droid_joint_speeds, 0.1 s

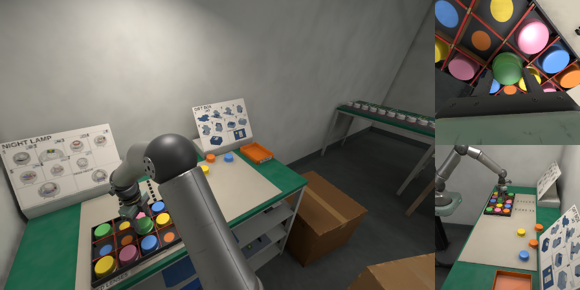R joints -6 36 12 96 -12 54 -20, 549 126 79, -8 -7 -99, 70 -71 0, 58. Torso joints 474. Base. Camera 9 103 709, 73 -45 -52, -52 -85 0

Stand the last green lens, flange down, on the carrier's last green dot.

[-0.02, 0.12, -0.03, 0.05, -0.03, -0.16, 0.04, 0.54, 0.000, 0.000, 0.000, 0.00]
